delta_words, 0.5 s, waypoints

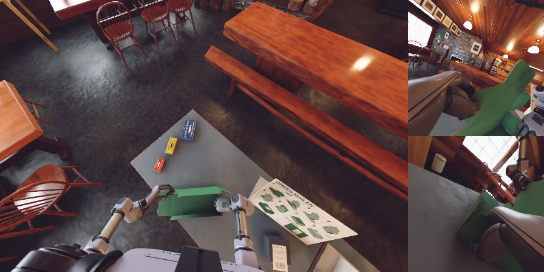R 106 1010 -96, -8 100 5, -99 -7 -8, 3, tips 15 36 123, 21 54 125, 5 54 125, -11 55 121, -30 56 109. L -185 857 -20, 91 42 -2, -14 25 -96, 0, tips 15 -49 122, 22 -63 124, 5 -60 124, -12 -58 121, -31 -60 109. Base. Head 8 68. Camera 1829, 0 93 37, 100 0 0

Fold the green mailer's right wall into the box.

R right 0 tipaway 0 close 3t507534483i498479490m500488494r500495498l498497499 L right 0 tipaway 0t505474485i499517493m500511495r500504499l500500500 B535486586 E499500
